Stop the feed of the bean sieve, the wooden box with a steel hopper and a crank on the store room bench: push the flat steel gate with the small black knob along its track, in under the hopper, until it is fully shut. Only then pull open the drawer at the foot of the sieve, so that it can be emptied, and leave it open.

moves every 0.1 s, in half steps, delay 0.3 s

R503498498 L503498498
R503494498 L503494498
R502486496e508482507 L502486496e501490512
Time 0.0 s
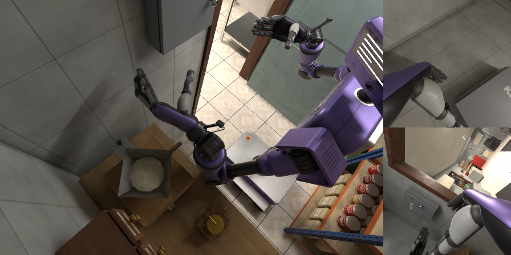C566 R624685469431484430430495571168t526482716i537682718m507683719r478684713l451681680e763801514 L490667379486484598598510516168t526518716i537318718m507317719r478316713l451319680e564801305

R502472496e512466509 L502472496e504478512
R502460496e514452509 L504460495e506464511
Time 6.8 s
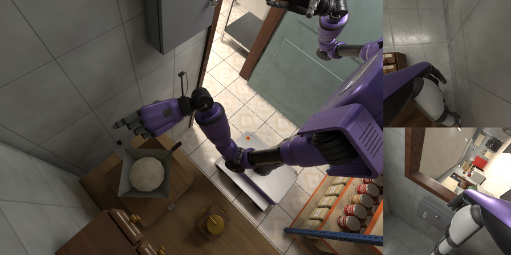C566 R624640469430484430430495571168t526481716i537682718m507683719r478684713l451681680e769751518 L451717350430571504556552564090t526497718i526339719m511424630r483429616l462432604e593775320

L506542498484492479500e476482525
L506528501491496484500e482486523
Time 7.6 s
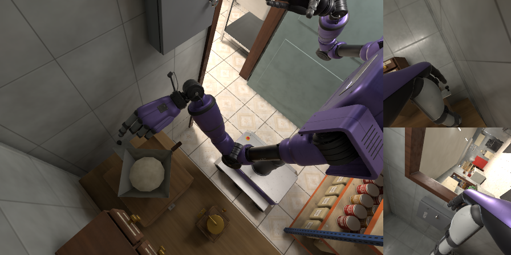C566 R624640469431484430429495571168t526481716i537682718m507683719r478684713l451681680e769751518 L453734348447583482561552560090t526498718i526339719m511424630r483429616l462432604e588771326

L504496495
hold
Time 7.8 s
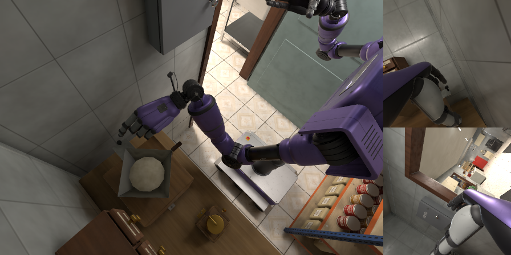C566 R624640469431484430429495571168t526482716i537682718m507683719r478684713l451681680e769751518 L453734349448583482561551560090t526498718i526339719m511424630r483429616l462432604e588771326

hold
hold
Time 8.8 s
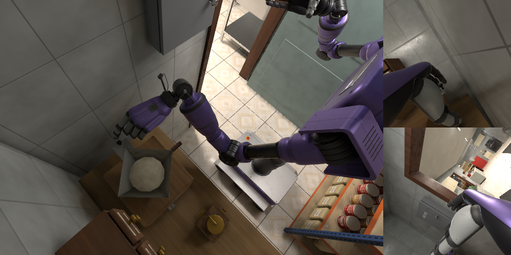C566 R624640470430484430430495571168t526481716i537682718m507683719r478684713l451681680e769751518 L445743348456586474564550559090t526498718i526339719m511424630r483429616l462432604e584768328

L525500474497494500500
L525500474497492500500e496498501
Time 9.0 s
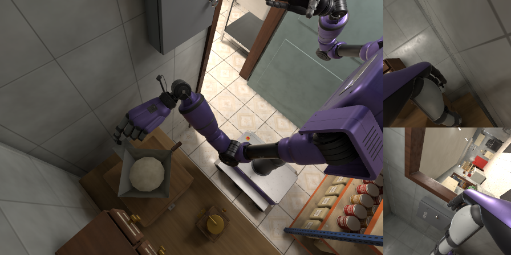C566 R624640469431484430429495571168t526481716i537682718m507683719r478684713l451681680e769751518 L446744346457586472563551559090t526498718i527339719m511424630r483429616l462432604e584768328

L525500474497492500500i499500500
L524500472497492500500
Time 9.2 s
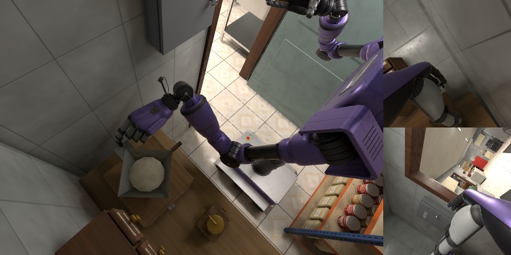C566 R624640469431484430429495571168t526482716i537682718m507683719r478684713l451681680e769751518 L449744344457585471562551560090t526498718i527339719m511424630r483429616l462432604e586769327

L524500475496492498500
L520500477
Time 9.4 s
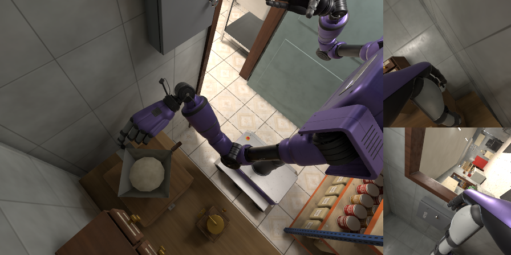C566 R624640470431484430429495571168t526482716i537682718m507683719r478684713l451681680e769751518 L452744341457585469560552560090t526498718i527339719m511424630r483429616l462432604e587770325

L514500485499496498500i498500500
hold
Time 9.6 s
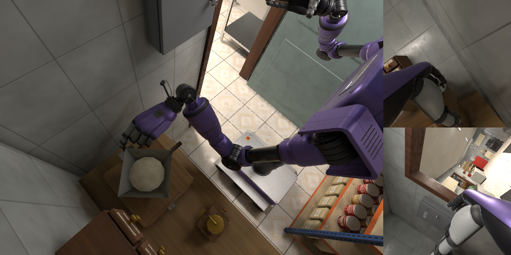C566 R624640469431484430429495571168t526481716i537682718m507683719r478684713l451681680e769751519 L454745338458585467559553561090t526498718i527339719m511424630r483429616l462432604e588771323

hold
Li495501500
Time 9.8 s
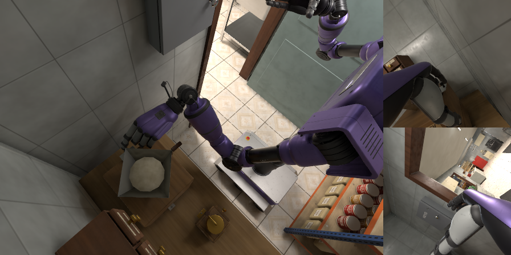C566 R624640470431484430430495571168t526482716i537682718m507683719r478684713l451681680e769751518 L456745337458584467559553561090t526498718i529339720m511424630r483429616l462432604e589772322

L505498494t500496500i496505500
L512494509499500498500t500492501i497508501m500500499r500500498l501500498
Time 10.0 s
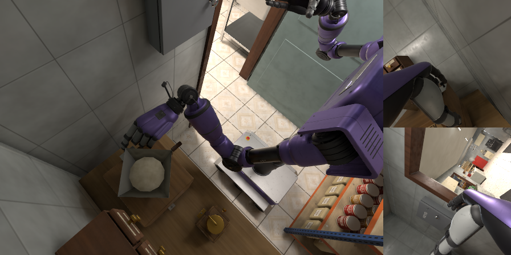C566 R624640470431484430429495571168t526481716i537682718m507683719r478684713l451681680e769751518 L456745337459584466560553560090t526498718i529338720m511424630r483429616l462432604e589772322

L520492530496506495500t501480501i499521501m500500495r500500495l501499495
L536490548493516490500t501468499i501532499m500501494r500500495e497494522
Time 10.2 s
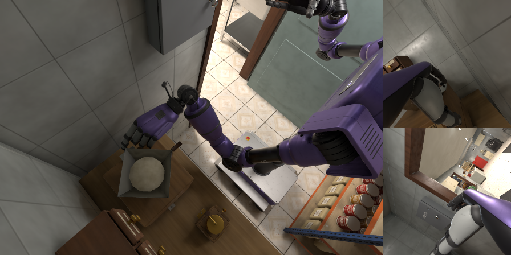C566 R624640470431484430429495571168t526481716i537682718m507683719r478684713l451681680e769751518 L456745337459584466560553560090t526498718i529339720m511424630r483429616l462432604e589772322

L549492559489524488500m500500494r499500495l501499496e504500512
L557504557488528487500t499507499i499496499m500500505r499500505l500501504e514508502
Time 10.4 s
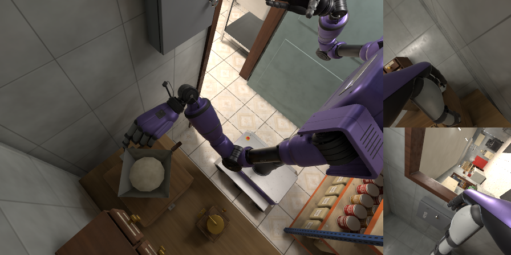C566 R624640469431484430429495571168t526482716i537682718m507683719r478684713l451681680e769751518 L457744338459585466562553558081t527492718i526345720m511424629r483429614l463431603e589772322

L562518553488530487500t499509500i499494500
L564532549486532488500t499499500i499505500r500500505
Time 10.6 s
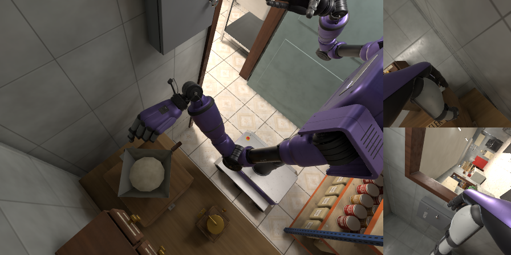C566 R624640470431484430430495571168t526481716i537682718m507683719r478684713l451681680e769751518 L461743344460585465568553551047t527469718i528368720m511424624r483429611l463431600e590772323

L566546548486534488500t499486500
L566562545486534491500t500483500i500512500e547524463
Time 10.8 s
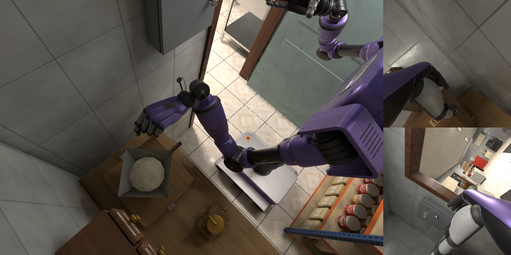C566 R624640469431484430429495571168t526481716i537682718m507683719r478684713l451681680e769751518 L468744351460585465575552540053t527474718i527365720m511425627r482430613l463431602e592774321

L568572541487532492500t500486500i500512500e549522451
L569582533488530494500t500490500i499505500e553520443
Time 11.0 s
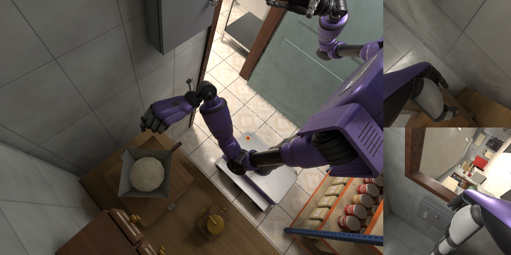C566 R624640469431484430429495571168t526481716i537682718m507683719r478684713l451681680e769751519 L475748356459584465582551527047t526470718i527370720m511424630r482430616l462432604e597777318

L571584525488530494500t500497500i499505500e555518437
L571588515486528495500t500495499i500508499m500499499r500500499e556514428
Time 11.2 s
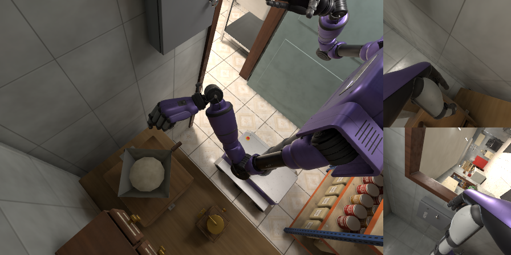C566 R624640470431484430429495571168t526481716i537682718m507683719r478684713l451681680e769751519 L482755361457583465586550513033t526460718i527376720m511424630r483430616l462432604e603780313

L572588503486528498500t501485497i502519496m500500495r500499495l501499496e555506419
L574588489486526498500t500495499i500505498m500499500r500500499l501500500e554500408
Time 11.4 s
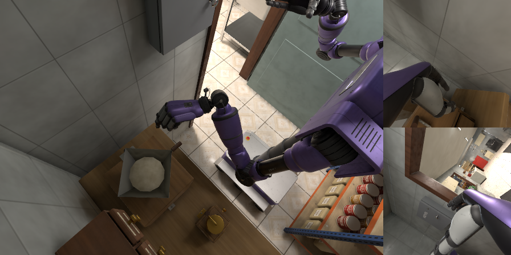C566 R624640469431484430429495571168t526481716i537682718m507683719r478684713l451681680e769751519 L489764365454582465587549501025t526454718i527380720m511424630r483430616l462432604e610782304

L574584475486526501500t500504501i500494501m499500502r500500502e551490397
L569576456486526501500e544478385
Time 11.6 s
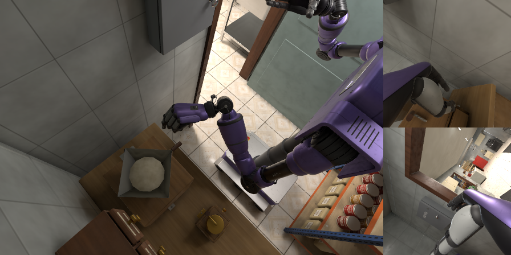C566 R624640469431484430429495571168t526481716i537682718m507683719r478684713l451681680e769751519 L496773367451580465587549489020t526451717i527386719m511424629r483430615l462432604e618784295

L563566438484524499500t500505501m499500501e536466378
L552548422486522501500e524454378
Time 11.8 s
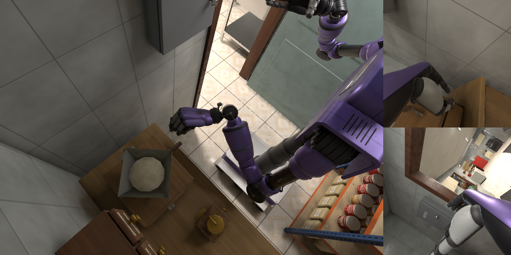C566 R624640469431484430429495571168t526481716i537682718m507683719r478684713l451681680e769751519 L504782365447577465585548477011t527445716i528392717m511424628r483430614l463431603e625784282

L540534410485518504500m499500500e514446382
L527520403485514504500i500499500e506438391
